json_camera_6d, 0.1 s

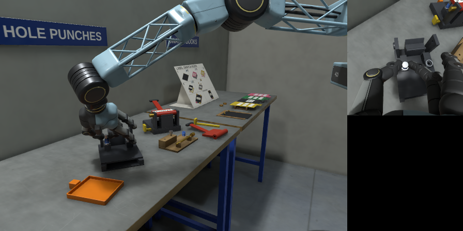R -239 68 841, -8 54 84, 99 -7 14, 10, tips 0 -18 176, 30 99 175, 0 16 178, -30 94 176. Base. Camera 378, -1 -96 -26
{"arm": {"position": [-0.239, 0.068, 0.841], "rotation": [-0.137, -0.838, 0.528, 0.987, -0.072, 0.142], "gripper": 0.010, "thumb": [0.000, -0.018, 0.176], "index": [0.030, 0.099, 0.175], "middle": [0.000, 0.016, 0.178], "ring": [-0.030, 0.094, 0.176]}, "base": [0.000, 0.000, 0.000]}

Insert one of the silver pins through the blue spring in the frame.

{"arm": {"position": [-0.239, 0.073, 0.842], "rotation": [-0.137, -0.838, 0.528, 0.987, -0.072, 0.143], "gripper": 0.000, "thumb": [0.000, -0.008, 0.172], "index": [0.030, 0.098, 0.175], "middle": [0.000, 0.001, 0.172], "ring": [-0.030, 0.094, 0.176]}, "base": [0.000, 0.000, 0.000]}
